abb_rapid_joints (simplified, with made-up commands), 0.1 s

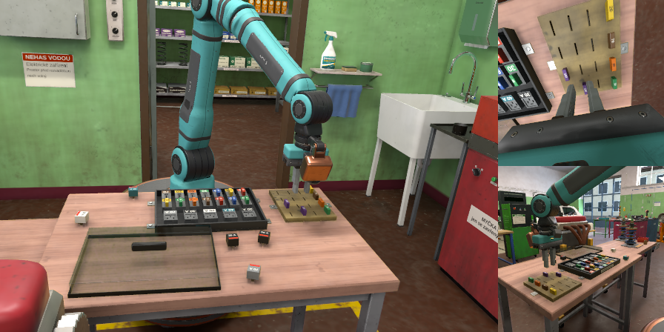R joints 2 5 115 0 60 25, 658 -22 76, 0 -1 -100, 44 90 -1, 22. Camera 1367 -802 532, -72 60 -36, 62 78 7
MoveAbsJ [1.9,5.2,115.0,-0.5,59.8,24.7], v10, fine, tool0;
g_MoveTo 21.9;

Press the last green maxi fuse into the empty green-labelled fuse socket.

MoveAbsJ [-1.9,10.1,110.9,-0.1,58.9,28.3], v400, fine, tool0;
